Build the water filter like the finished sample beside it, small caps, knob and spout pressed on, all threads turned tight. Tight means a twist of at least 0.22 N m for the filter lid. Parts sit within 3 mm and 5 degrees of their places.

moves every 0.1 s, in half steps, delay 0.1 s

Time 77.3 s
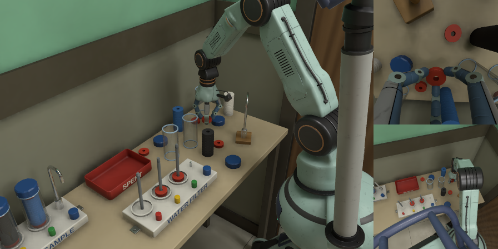C534 R515681541500600500410500457034t500477646i522513646m477513646e550563488

R484402470
R476412453499502498500
R468424435499504498500
R460436423500504500500
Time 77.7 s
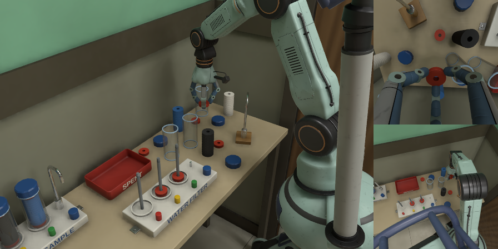C534 R511660534501600500409501458034t500477646i522513646m477513646e557555476

R458450416500504502500
R457460412498504500500
R453468409498504500500
R452474407498504501500
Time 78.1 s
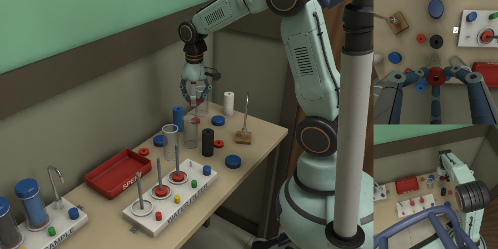C534 R502649515501600501408501461034t500477646i522513646m477513646e561550465

R452480405498504501500
R451484402498504500500
R451490402498504500500
R451494402500504502500
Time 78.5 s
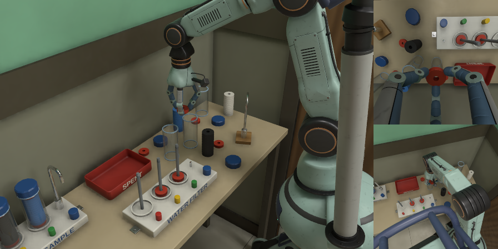C534 R492645494501600500407501464034t500477646i522513646m477513646e563548459

R450496404500504502500
R451498402498504501500
R451502402498504500500
R451506402498506500500
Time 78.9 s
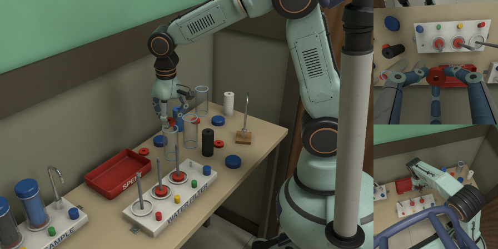C534 R481644473500600501406501467034t500477646i522513646m477513646e560549456

R451508402
R453510403498504501500
R453514403498504501500
R452518405498504501500
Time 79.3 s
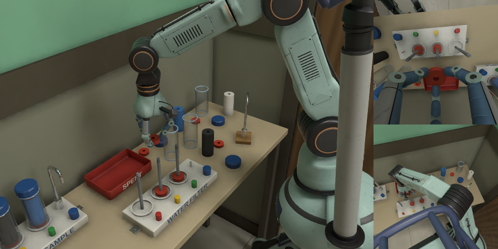C534 R471646452501600500404501471034t500477646i522513646m477513646e552552453

R458522416498504501500
R465526430500504502500
R479532458t500504499i495495498m507496497
R491536484
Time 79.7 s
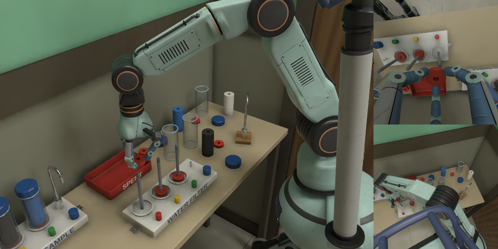C534 R462652434500600501404501473034t500477646i522513646m478513646e541557447

R499522498
hold
hold
R500506500t500505498i493497497m506497498
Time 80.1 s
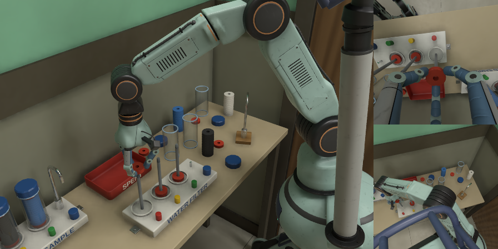C534 R462655434500600500404500473034t500476647i523512646m478513646e540558447

R498512500
R500514500
R500512500
R500510500
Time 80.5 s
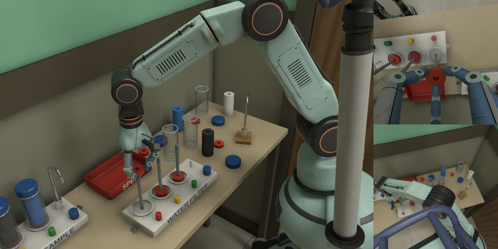C534 R462657434500600500404500473034t500476646i522513646m478513646e539558447

R500508500
R500506500
hold
hold
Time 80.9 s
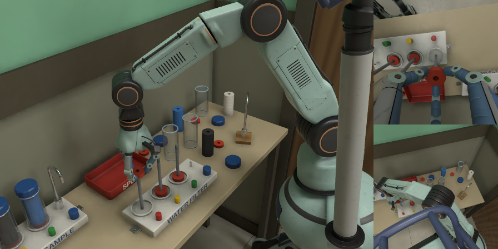C534 R462659434500600500404500473034t500476646i522513646m478513646e539559446

hold
R500518500
R500540500
R502562500
R502574500
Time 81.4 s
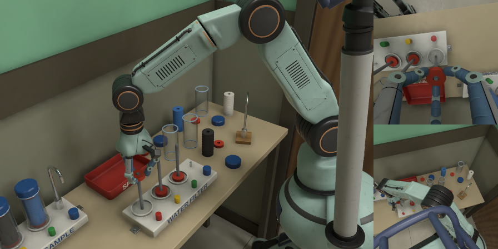C534 R462663434500600500404500473034t500476646i522513646m478513646e537560446

R500574500
R500568498
R500550498
R502534500
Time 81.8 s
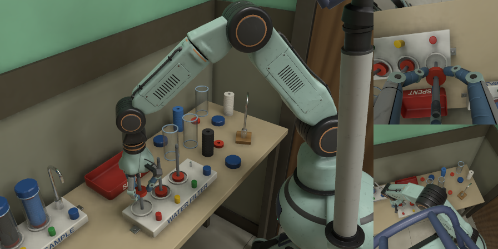C534 R462678434500600500404500473034t500476646i522513646m478513646e531565445

R502518500i494497498m506496498
hold
hold
hold
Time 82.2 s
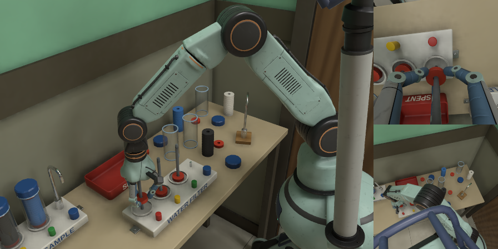C534 R462683434500600500404500473034t500476646i522513646m478513646e529567445

Rt500502499i497498499m503498499
R500500500500502500500t500499500i500499500m501500500
Rt500498500i502501500m498501500
R500500500500498500500t500496500i504502500m496502500
R500496500t500488500i509506500m490505500
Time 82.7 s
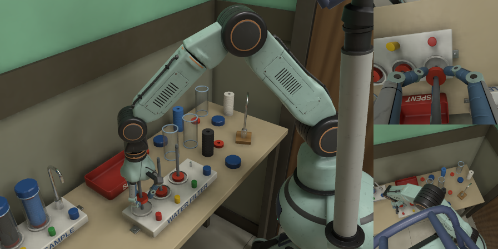C534 R462683434500600500403500474036t500475646i523513646m477514646e529567445

R500488500t500485500i512507500m488507500
R500468500i509506500m491505500
R500444502m495503500
R501418504500502500500
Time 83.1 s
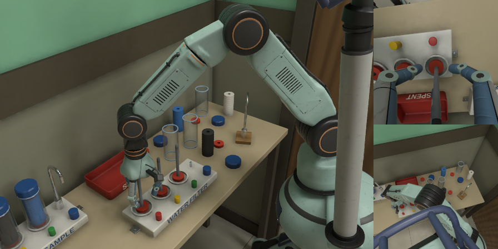C534 R462680434500600500404500473062t500461647i534519646m466519647e530565445

R504402507
R514398520500508498500
R524402536500514498500
R536416556498520500500
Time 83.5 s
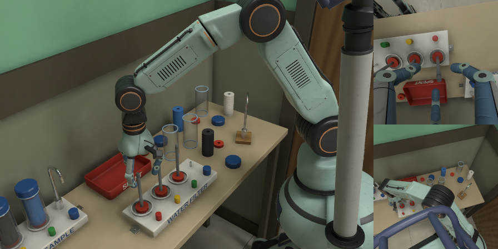C534 R464657437500600500403500477065t500459646i535521646m465520646e543556448

R548432569500524500500
R556448579500528498500
R558462585500532498500
R559476590500534500500
